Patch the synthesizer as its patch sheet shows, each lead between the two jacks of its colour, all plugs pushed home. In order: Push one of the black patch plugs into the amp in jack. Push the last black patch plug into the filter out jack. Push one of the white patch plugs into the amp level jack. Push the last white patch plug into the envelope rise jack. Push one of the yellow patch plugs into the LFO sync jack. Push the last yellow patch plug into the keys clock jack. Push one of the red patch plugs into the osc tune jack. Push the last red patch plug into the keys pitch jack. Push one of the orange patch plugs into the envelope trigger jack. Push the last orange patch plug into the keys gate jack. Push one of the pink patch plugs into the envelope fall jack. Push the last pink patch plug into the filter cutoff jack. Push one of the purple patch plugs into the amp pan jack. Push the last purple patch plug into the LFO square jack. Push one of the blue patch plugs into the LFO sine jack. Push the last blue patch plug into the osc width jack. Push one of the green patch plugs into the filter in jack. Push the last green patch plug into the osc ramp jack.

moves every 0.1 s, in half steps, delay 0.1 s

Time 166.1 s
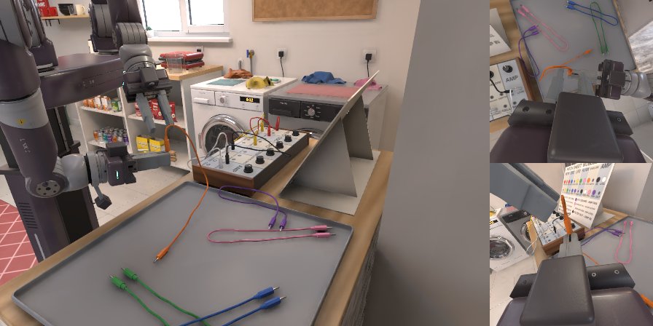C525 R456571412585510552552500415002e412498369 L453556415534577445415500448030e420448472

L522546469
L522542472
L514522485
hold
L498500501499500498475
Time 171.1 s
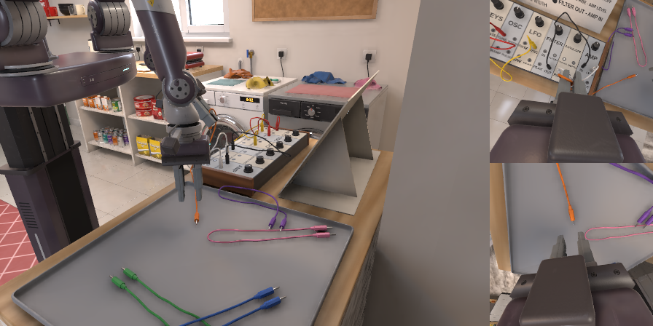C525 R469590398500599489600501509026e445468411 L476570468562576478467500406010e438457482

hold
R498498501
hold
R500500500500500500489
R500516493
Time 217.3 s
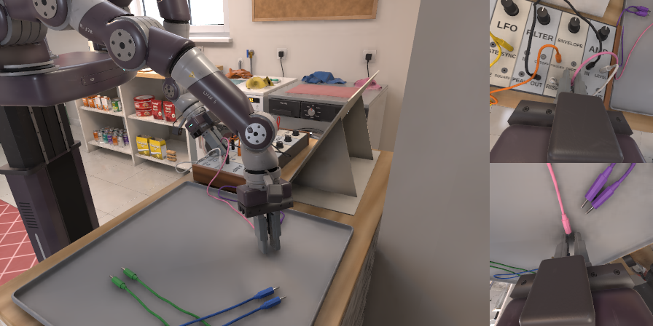C525 R509605375507598481593500536015e450510405 L482592465557576470453500412009e450478481

hold
R498498501
hold
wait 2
L498502501
L498510501
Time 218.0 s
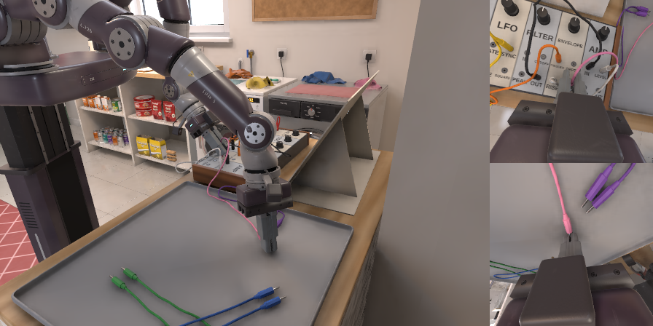C525 R509605375508598480593500536002e450510405 L482592465557576470453500412009e450478481

L498512501499500498500
hold
L500506500
L500502500
Re503492498 L500500500
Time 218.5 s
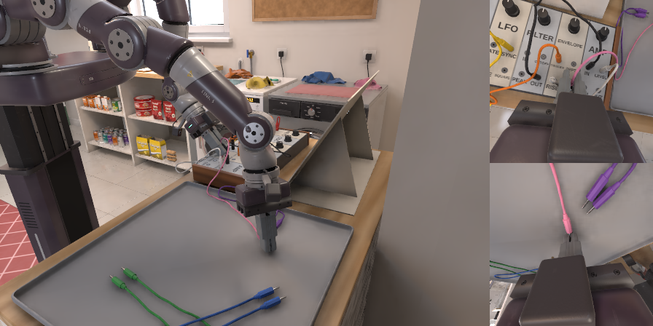C525 R509605375508598480593500536002e450510405 L482592465558575469453500412009e450479481

Re511482495 Le503502500
hold
hold
R498498501500500500500
hold
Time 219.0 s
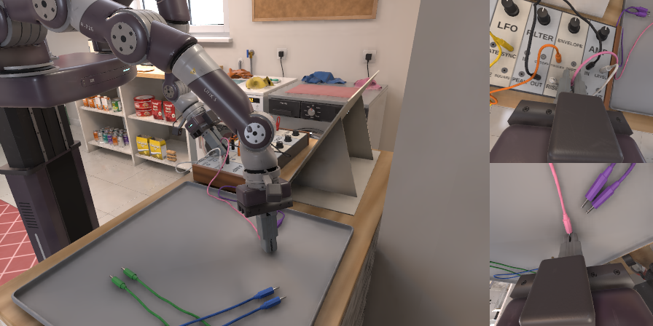C525 R509605375508598480593500536002e451507405 L482592465557576469453500412009e450479481

R496488505 L500500500500500500510
R489456515500498500500e522414496 L500500500500500500509
R481422528502500496500
R467396546511508485500
R457390560518520470500 L492496506
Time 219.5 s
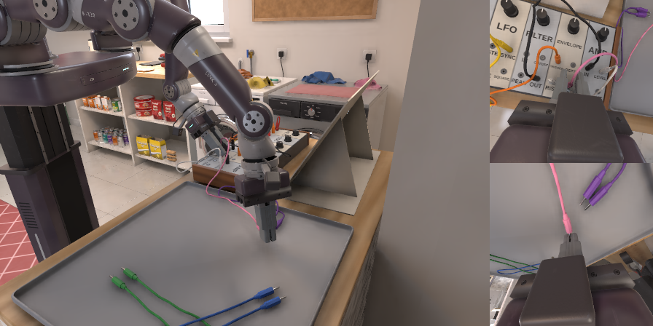C525 R508597377509598480593498536002e454493405 L483592464558576470453500412018e450479481

R449404573522534459500 L483482510
R440424585522538452500 L476470515
R436446595518534446500 L470460517
R430460602516524444500 L467456516
R426470607528512450500 L464454516500504500500
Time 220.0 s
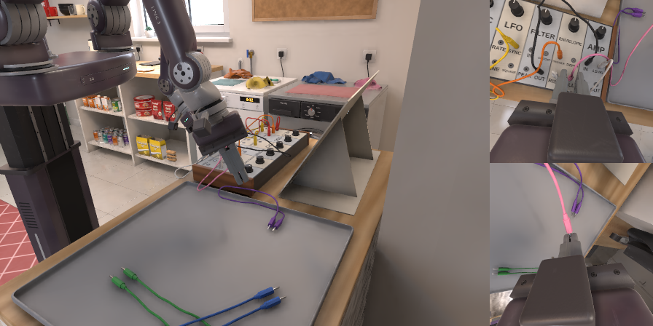C525 R495575396542590488591458509002e445459410 L479587467558576469453500412018e448474482

R429476607546502462500 L464452511500508500500
R437482597563500472500 L464450504500510500500
R445484584572502480500 L463452500500510500500
R448488574575504488500 L464452494500512500500
R453490568577506494500 L464450491500512500512
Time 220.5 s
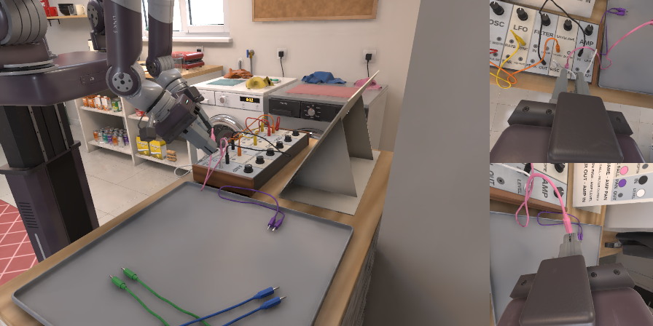C525 R479569420568571516573435479002e441459409 L469574469556576466448500415018e443462484

R457492563576506497500 L465450488501512502500
R457494563576506500500 L464452484501512502500
R457494560576504502500 L466452480500514500500
R455496561575502505500 L466452477500514500500
R455498564575500508500 L469452473498512501500
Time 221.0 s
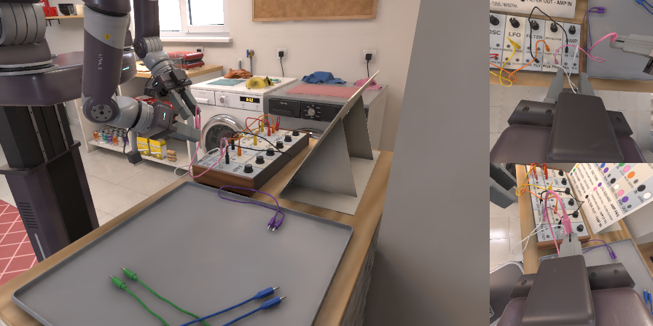C525 R468567436572547552569462438002e442474396 L461562465551576460438500421030e433449486

R454502563567498508500 L472456468498510501500
R460502554548494505500e513580493 L478464462500510500500e475478506
R469502539527494503500 L484472457500508500500e468476501
R484502522 L493484463e479486498
R493502510503498500500 L499494474e489496495
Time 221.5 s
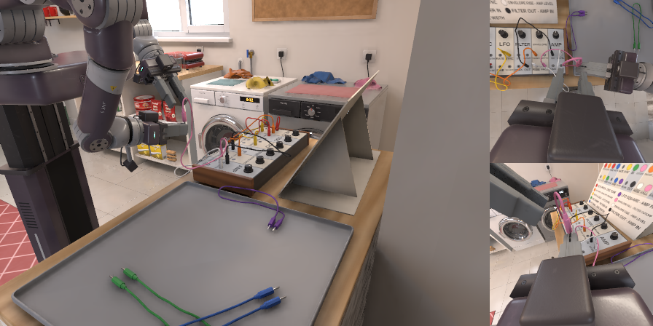C525 R459567449568521570572499430002e444493393 L455552456547576456432500427030e423439487

L499498488e499498496
Le500500500
hold
hold
hold
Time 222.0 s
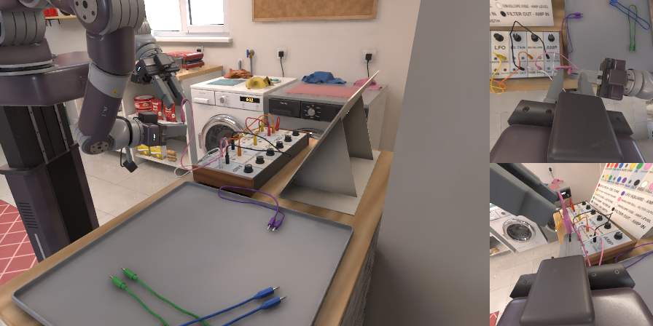C525 R458567450568520571572500431002e445494394 L455552452547576456431500427030e421439486

R498498501
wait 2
L515520490500500500495
L528540477
L526538479
L516522488
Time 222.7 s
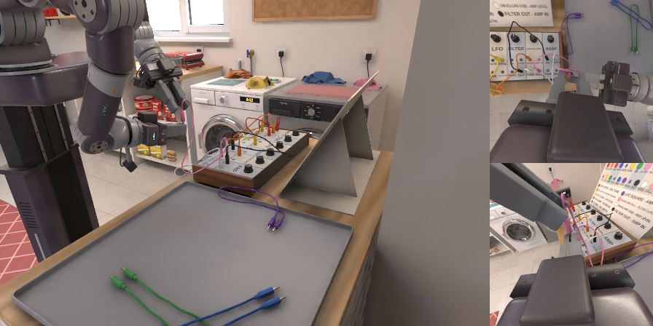C525 R458567450568521571572500431002e444494394 L457554451547576456431500427025e425443483

hold
L497500502500500500475
L497498502
hold
hold
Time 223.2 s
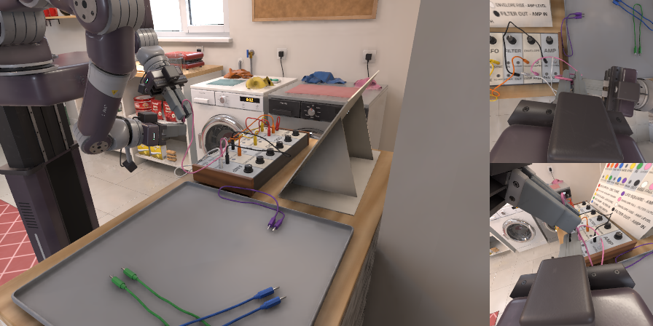C525 R458567450568520571572500431002e444494393 L460559448547577456431500427010e427446481

R500498503500500500513
hold
hold
R497498502
R496498498497502500500 L501498504
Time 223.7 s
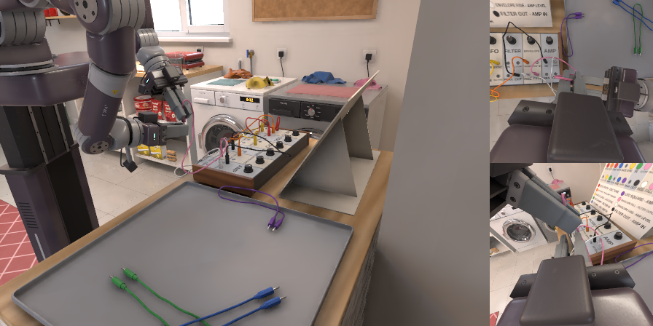C525 R458567450568520571572500431015e445494394 L460559448547577456431500427010e427446481

R490490475493514500500 L513496518
R487482450483526500500 L531494532
R497482438462522502500 L549494541500494500500
R515488438443510506500 L560496543500490500500
R530494446431498510500 L567498543499486498500
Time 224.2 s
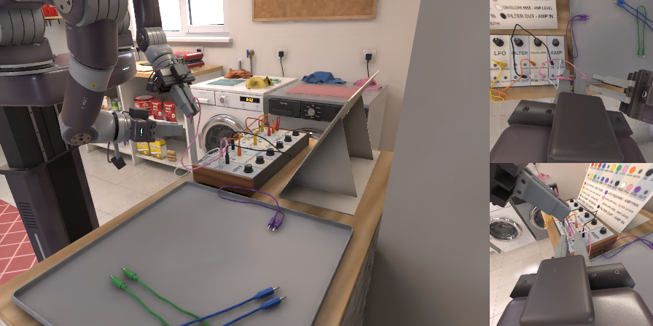C525 R457565441576530558563490423015e439488388 L466558453547577456432500426010e431445486

R539500455429492511540 L571500540499484498500
R542502460429488514540 L572500539500482497500
R546502457430488516540 L570500536500480497500
R549502452430492518529 L570502536500480497500
R556502445429498521500 L569504534500480500500
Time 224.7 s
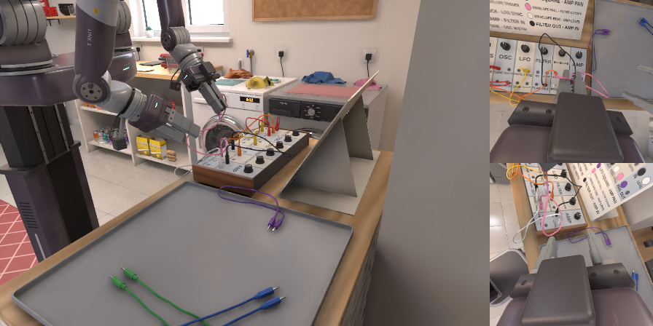C525 R466565429568565534570455445060e439460402 L484559463553576463443500418010e440447493

R571502434437510528500 L564516535500480500500
R585500427451522535500 L557530535499480498500
R589500429475522547500 L543548529500482497500
R587500433494516556500 L524560520502482499500
R588500427494506556500 L504570512502484499500
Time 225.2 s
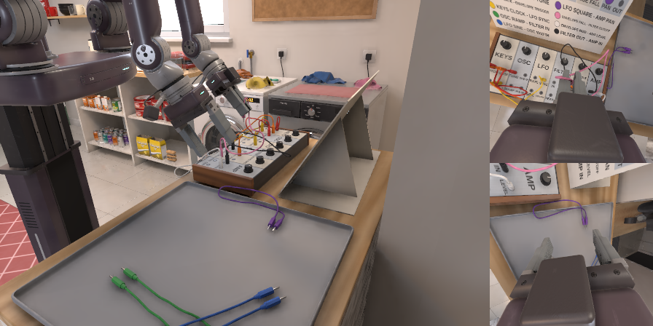C525 R485566412546589495581456460080e439449418 L500565471559576472458499409010e449454496

R587498423489496550500 L493570507499486498500
R572496432485494538500 L489558505499492498500
R549496455486496522500 L489540505
R525496480490500510500 L492518506
hold
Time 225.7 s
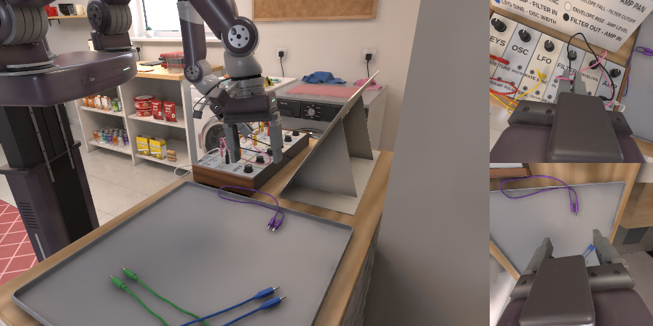C525 R505567396509599488592487463080e449463414 L501581473561576478466500406010e454468491

L496500501
R498498501
hold
L498498501
hold
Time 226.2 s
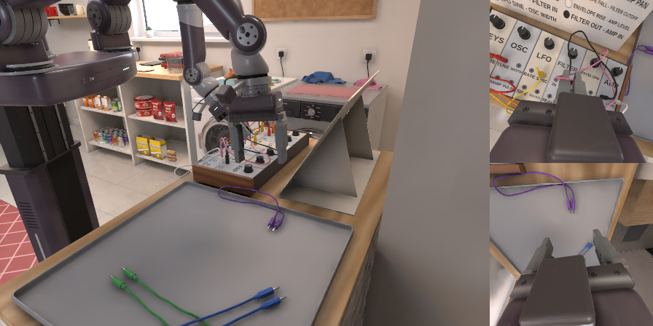C525 R506567395508599486592488463080e450464414 L500582473562576478466500406010e455469491

R498502501500500500460 L498500501
R501528502500504500460 L498512501
R506562501500510500464 L498524501
R512592499500518500500 L498528501
R513604498500522500500 L500524500
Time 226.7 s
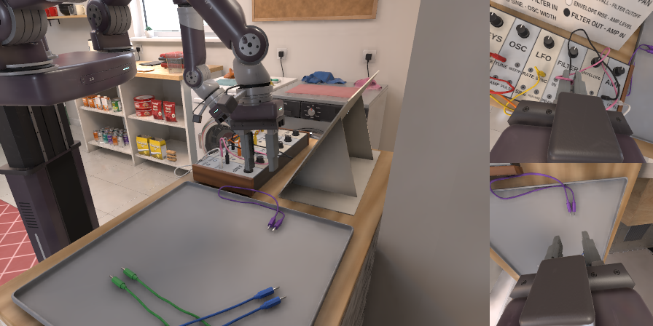C525 R507573395507599486591488460032e452470414 L500584473562576478466500406010e455472491

R509588499499518498500 L498522501
R506560501499512498500 L497518502
R503530500 L495514503
R501512502500502497500
L497514502
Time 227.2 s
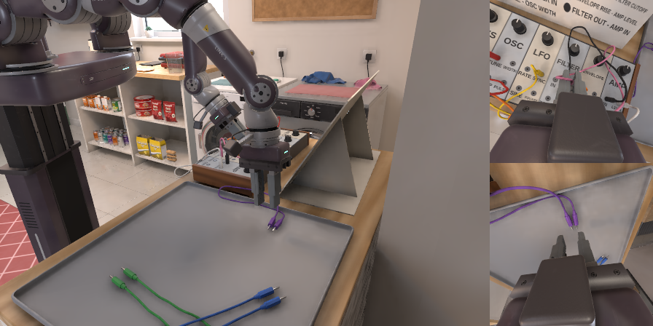C525 R509592395504599485585488448026e456489414 L500588473563574477466500406010e456476490

hold
R500498500
hold
R500498500
R502496499
hold
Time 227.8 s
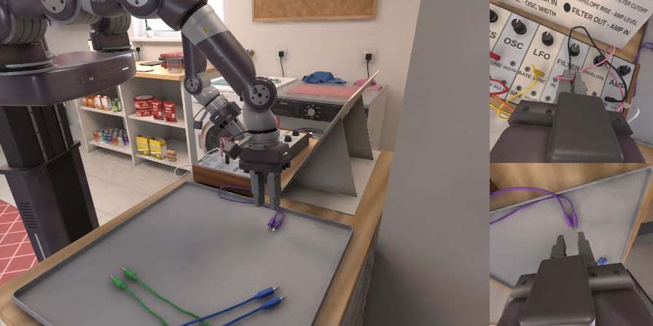C525 R509592395505599485584488448026e456489413 L500588473563575478466500406010e456476490

hold
hold
R491518484500490500489 L497504502
R484536467500482500500 L497496502
R479542461500480500500 L494492502
R481534467499482498500 L494490502
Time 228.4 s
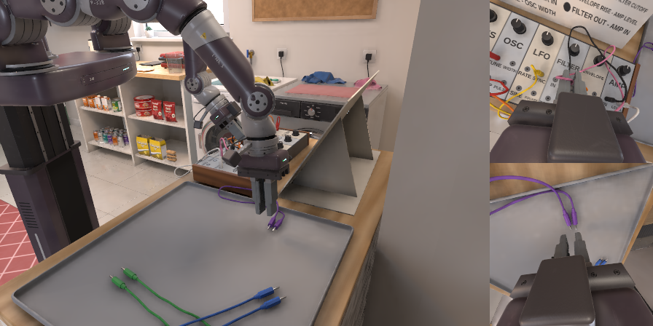C525 R508596391506599486588488453015e456491411 L500588473562575477466499406010e456475490

R484520482499488498500 L494496502
R493506493 L497502502
R500508500 L498510501
R503518500 L498514501
R506516515 L498512501
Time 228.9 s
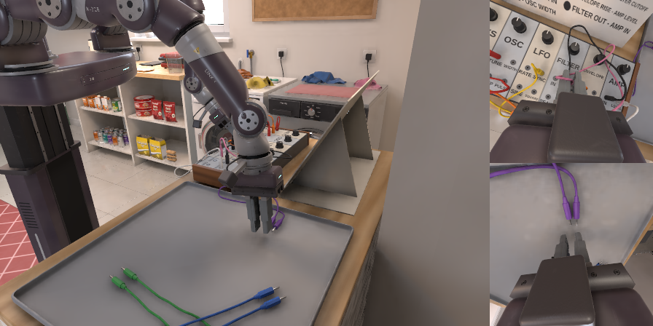C525 R506602386508599486591487461015e455495407 L500588473562576478466500406010e456475490

R512506531
R509502526
R504500509500500500485
R503498500
R504498499
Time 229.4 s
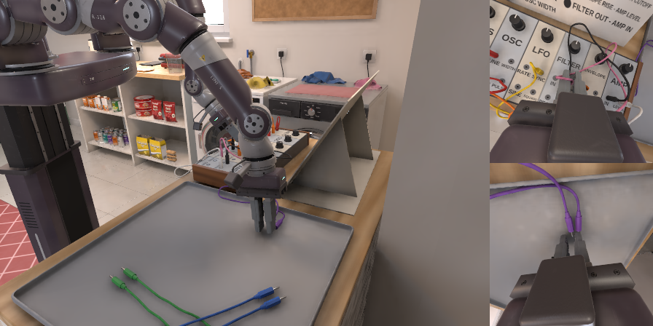C525 R508604390508599486591487461015e456499410 L500590473562576478466500406010e457477490

R504498499
hold
hold
hold
hold
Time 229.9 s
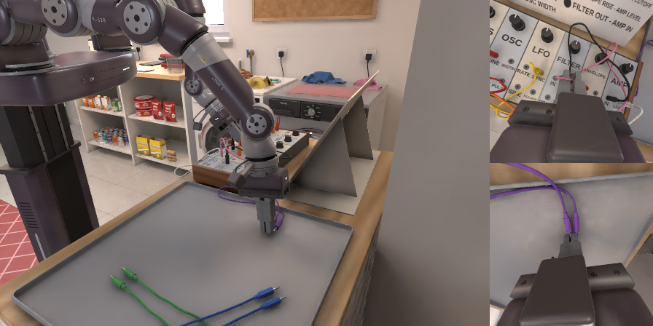C525 R509604390508599486591487461002e456500410 L500590473562576478466500406010e457477490

hold
R497500502
hold
hold
hold
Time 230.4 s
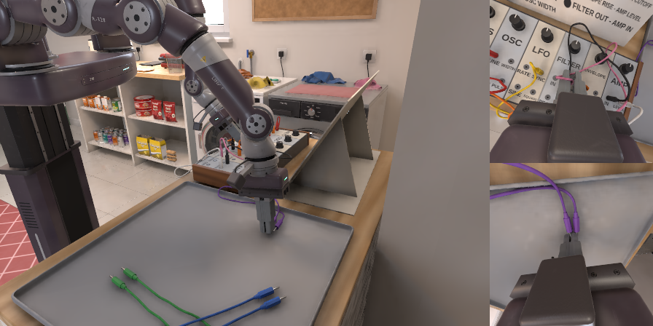C525 R509604390508599486591487461002e456499410 L500590473562576478466500406010e457477490

hold
R486462505 L498508501
R477422509500502497500 L498516501
R469392515508510480500 L498520501
R458394520515518462500 L498524501
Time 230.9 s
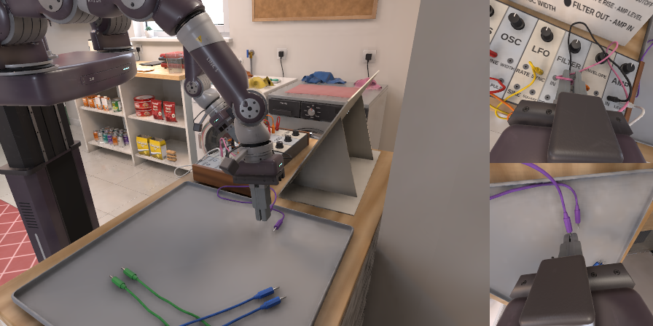C525 R506595391510598486590485460002e455490410 L500591473562575478466500406010e457478490

R455414523511516453500
R456442517499510454500
R456460517493504456500 L498514501
R442464522500494456500 L498506501
R424466532518480453500 L498498501
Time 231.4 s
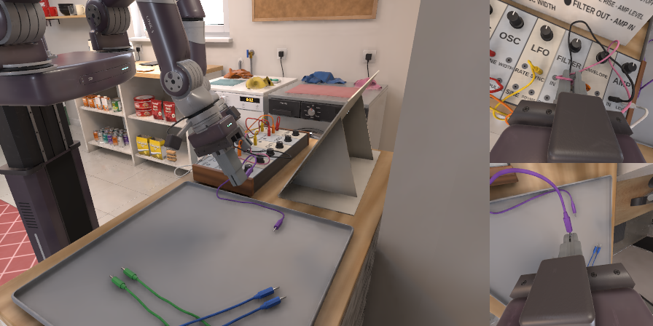C525 R494577395547587486574452452002e446463410 L500592473562575478466500406010e457479490

R419472541539476455500 L498494501
R421478541561484461500
R428484537573492468500
R434486532576498472500
R445488527571500476500
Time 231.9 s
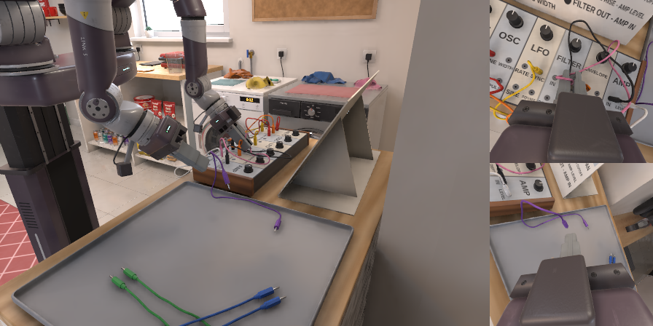C525 R476572404573563525562452438000e435465390 L500591473561576478466500406010e457478490

R467492516544500486500 L498494501
hold
R498496504503498498500
hold
R498498501
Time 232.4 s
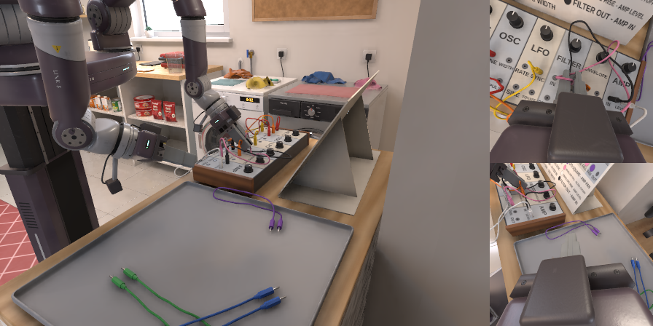C525 R470571406578549539559465427000e428474378 L500591473561576478466500406010e457478490

L498498501
hold
hold
hold
hold
R512506496482498506526 L499500498
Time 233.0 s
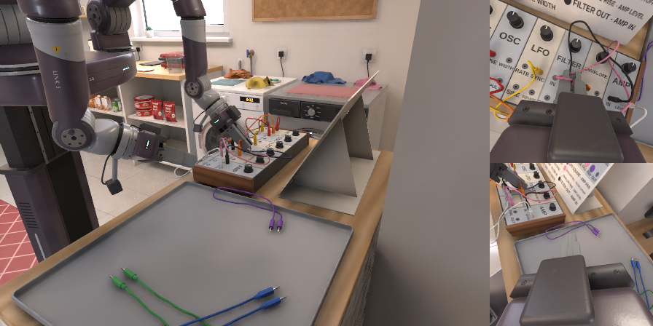C525 R470571406578549540559465427000e428475378 L500591473561576478466500406010e457478490

R527514490463496510500 L500504497
R538520488448494513500 L499512498
R543526484440494516500 L499518498
R548528481436498521500 L499518498
R553530477436502524500 L499514498
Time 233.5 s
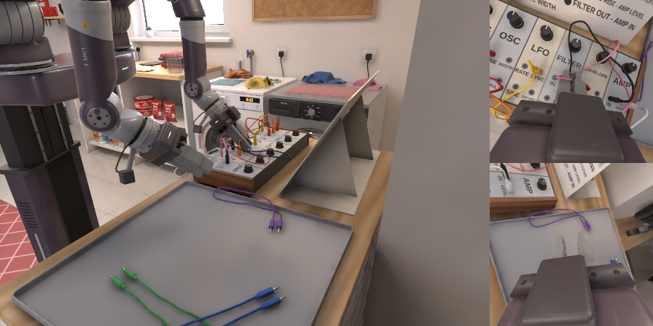C525 R478576403571568520566447447026e435469389 L500592473562575478467500406010e457479490

R560532474443508531500 L500504497
R565536471452512539500 L500494497
R565536473474510550500 L500492497
R558532481495504555500
R552526483500494552500
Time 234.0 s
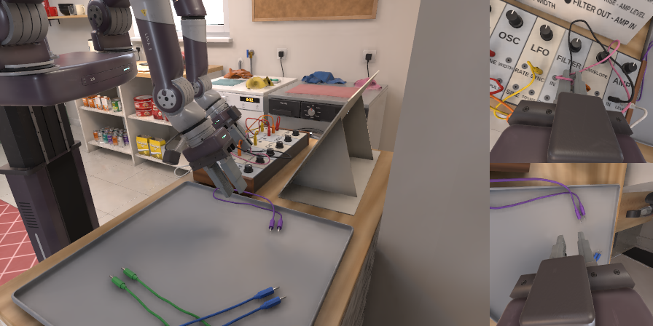C525 R495586396544589489582455463026e446468408 L500591473561577478466500406010e457478490

R546524479495486545500
R541522475494482539500
R534518483492484530500
R525514487491488519500
R511506492494494509500
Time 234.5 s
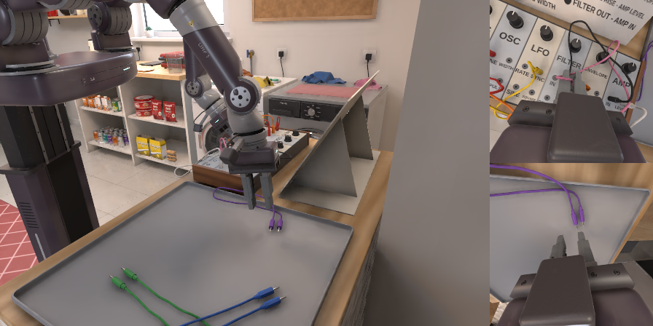C525 R507592392511599489596486475026e453482410 L500591473561576478466500406010e457478490

R502502499497498502500
hold
hold
R503516490500496500489 L499506498
R506534481500494500500 L499514498
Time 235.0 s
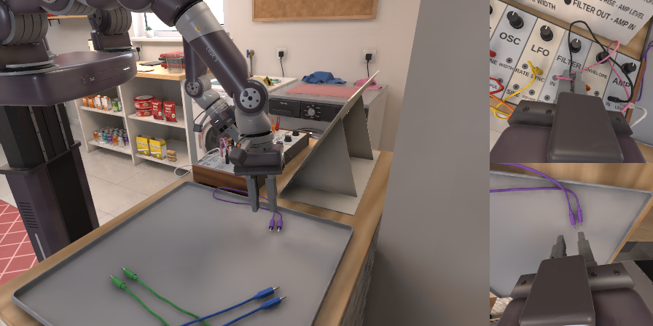C525 R508593392509599487597488478026e455486411 L500591473561576478466500406010e457478490

R509544479500494500500 L499516498
R510540480499494498500
R510534486 L500506497
R504528492 L500500497
R502518496
